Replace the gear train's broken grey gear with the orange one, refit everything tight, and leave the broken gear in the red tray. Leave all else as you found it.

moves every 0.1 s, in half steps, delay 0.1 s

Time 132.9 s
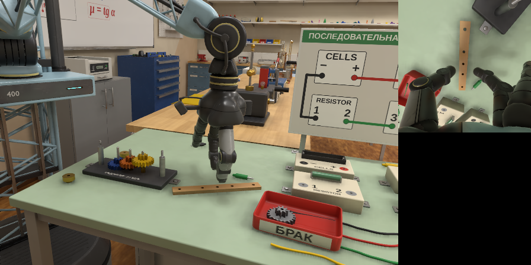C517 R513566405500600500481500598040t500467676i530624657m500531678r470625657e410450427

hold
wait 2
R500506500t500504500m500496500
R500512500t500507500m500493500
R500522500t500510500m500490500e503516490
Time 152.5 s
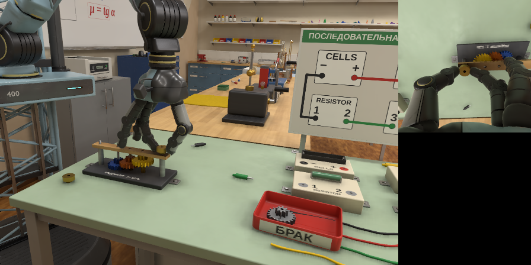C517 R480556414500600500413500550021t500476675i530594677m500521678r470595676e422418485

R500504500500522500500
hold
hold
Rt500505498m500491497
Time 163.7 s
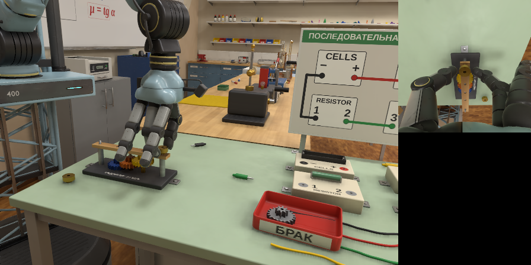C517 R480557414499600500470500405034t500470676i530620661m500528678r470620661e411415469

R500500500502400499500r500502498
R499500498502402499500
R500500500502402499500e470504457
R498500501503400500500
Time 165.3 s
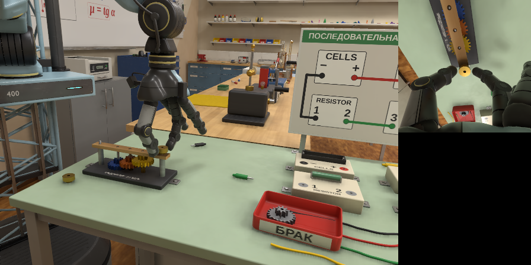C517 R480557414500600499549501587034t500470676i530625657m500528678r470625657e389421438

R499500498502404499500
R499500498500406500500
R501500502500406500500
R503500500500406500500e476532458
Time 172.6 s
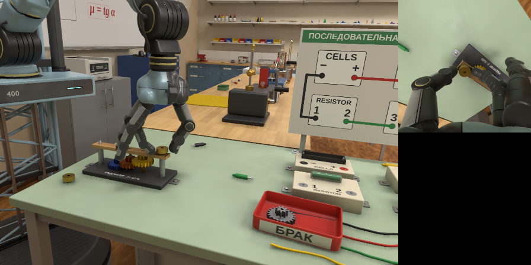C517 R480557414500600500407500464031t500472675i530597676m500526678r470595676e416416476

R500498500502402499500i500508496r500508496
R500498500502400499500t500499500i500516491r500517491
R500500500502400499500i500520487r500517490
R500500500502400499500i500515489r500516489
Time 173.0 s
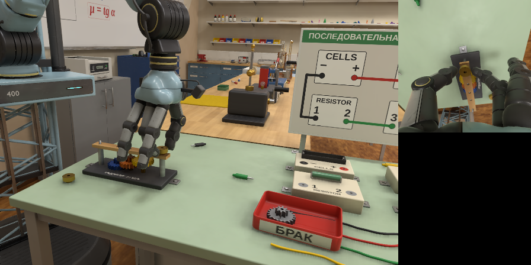C517 R480557414500600500456500410031t500472676i530606672m500527678r470603672e411415469

R498500501502400499500i500510492r500514490
R498500501502400499500t500499500i500509492
R499500498502400499500i500505496r500506495e472502459
R499500498502400499500i500504496
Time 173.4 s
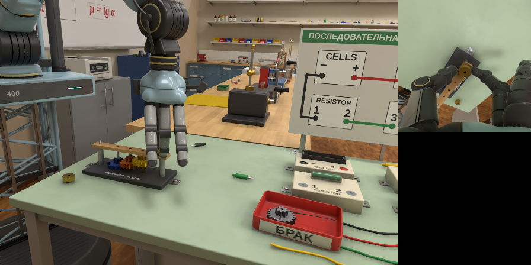C517 R480557414500600500529500404032t500471676i530621661m500527678r470623659e406415462

R500500500502400499500
R500498500500400500500r500503497
R500498500500402500500r500503497
R500500500502404499500
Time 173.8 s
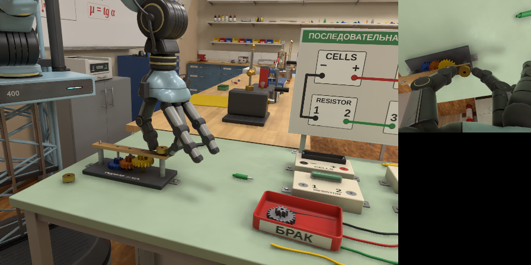C517 R480557414500600500587500450033t500470676i530624657m500527678r470622659e400415454

R499500498502406499500e473512458
R499500498500406500500
R498500501500404500500
R501500502501404502500
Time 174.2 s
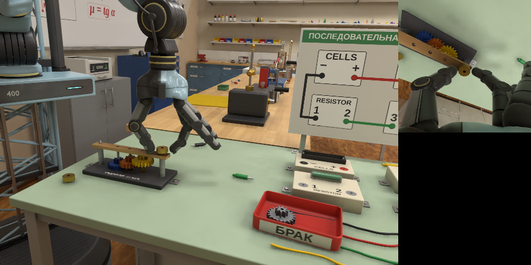C517 R480557414500600499598500519033t500470676i530625657m500527678r470622659e394417446

R500500500503404500500
R499500498502404499500
R499500498502404499500e472520459
R500500500500406500500
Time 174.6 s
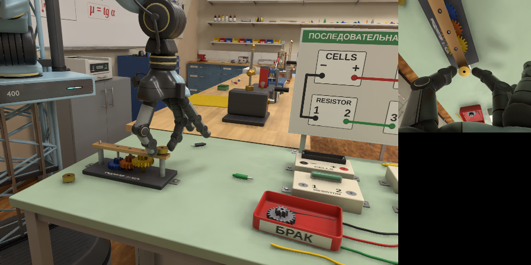C517 R480557414500600500561500579033t500470676i530625657m500527678r470622659e389421438

R502500499500406500500
R500498500502404499500
R498500501502404499500e473530458
R499500498500406500500
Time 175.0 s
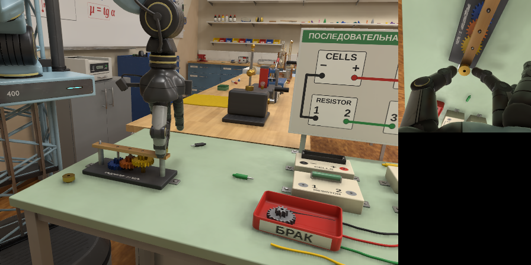C517 R480557414500600500494500600033t500470676i530625657m500527678r470622659e384425430

R500500500500406500500
R501500502502408499500
R500502500502408499500
R499500498500408500500
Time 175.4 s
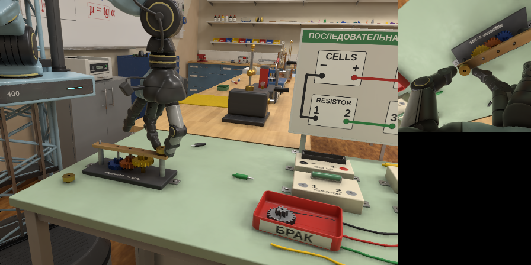C517 R480557414500600500431500572033t500470676i530625657m500527678r470622659e379432422

R500498500500424500500e483530470
R500500500500458500500
hold
hold
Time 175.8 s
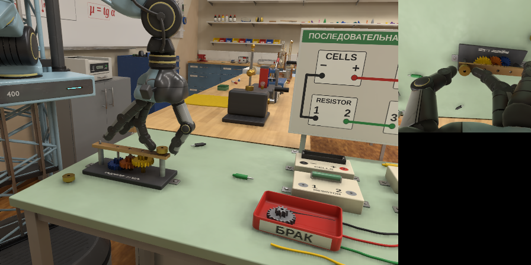C517 R480557414500600500404500527033t500470676i530625657m500527678r470622659e376437417

hold
R500500500500504500500t500502500m500498500r500503497
Rt500504500m500496500
R501500502500504500500t500504500
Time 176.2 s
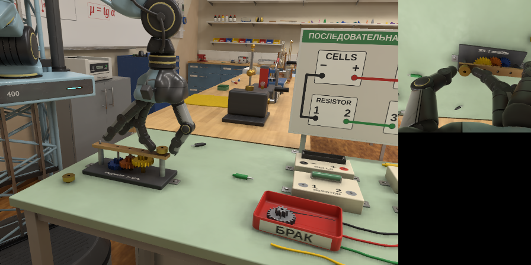C517 R480557414500600500404500527032t500471676i530625657m500526678r470622659e376437417

R500500500500506500500t500504500m500496500r500503497
R500500500500510500500t500504500m500501500
R500500500500518500500t500504500m500501500
R500500500500546500500t500499500m500499500
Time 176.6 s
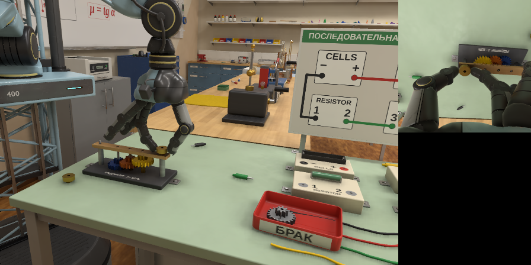C517 R480557414500600500405500532025t500475676i530625657m500524678r470621660e376437417

R500500500500576500500t500504499i500497503m500491498r500502498
R498498501500590500500t500508497i500493506m500485495r500498501
R500500500500592500500t500511496i500493506m500482494r500494504
R500500500498592501500t500511496i500492506m500484494r500494505e520472533
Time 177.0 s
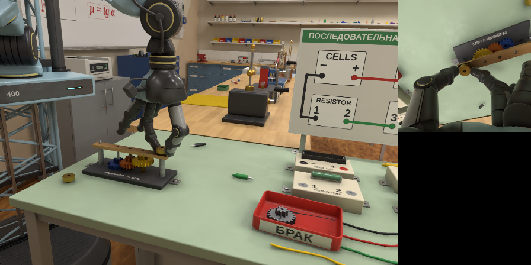C517 R480557414500600500431500572023t500476676i530622659m500522678r470619662e379432422

R500498500498594501500t500511496i500492506m500484494r500496503
R500498500500596500500i500492506r500498501
R500498500500596500500i500492505r500498501
R500500500498596501500i500492505
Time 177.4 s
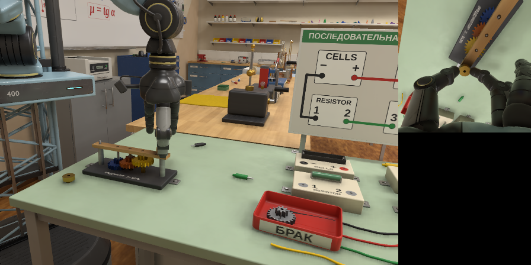C517 R480557414500600500494500600022t500476675i530612667m500522677r470609670e384426430

R500498500498596501500i500492505
R498498501500596500500i500492505
R500500500500596500500
R501500502498596501500e522486533
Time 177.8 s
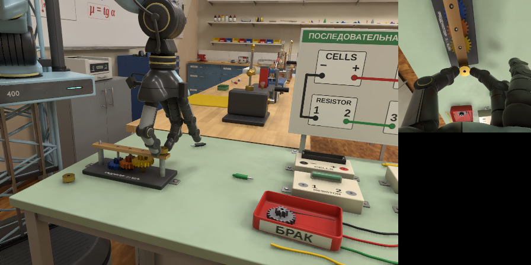C517 R480557414500600500561500579022t500476675i530602673m500521677r470604673e389421438

R501498502498596501500
R500500503500596500500
R501500502500596500500
R501500502498596501500
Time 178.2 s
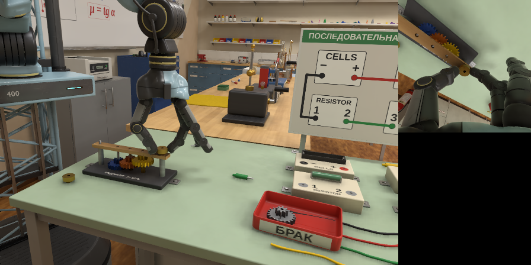C517 R480557414500600500598500519022t500476675i530599675m500521677r470603673e394418445

R501500502498596501500
R501500502498596501500
R501500502500596500500
R501500502500596500500
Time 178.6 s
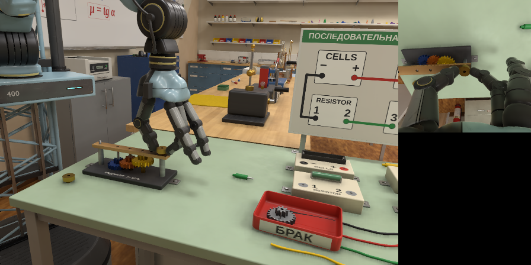C517 R480557414500600500586500449022t500476675i530599675m500521677r470603673e400416454

R501500502498598501500
R501500502498600501500
R501500502498600501500
R501500502500600500500e523500530
